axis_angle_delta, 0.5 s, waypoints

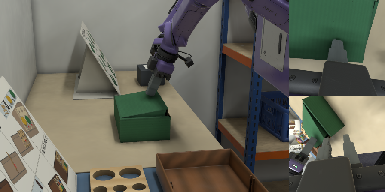R 444 -320 131, 29 67 -68, -42 -55 -72, 27. L 477 -115 111, 36 -15 -92, 12 -97 21, 0. Base. Camera 546 1136 484, -4 -95 -30, -100 4 0

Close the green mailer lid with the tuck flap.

right position: -3.9 -12.6 1.3; rotation: -0.87 0.43 0.24 61.0
left position: -0.2 0.0 -2.3; rotation: -0.69 0.38 0.61 0.2
base: 0.0 0.0 0.0
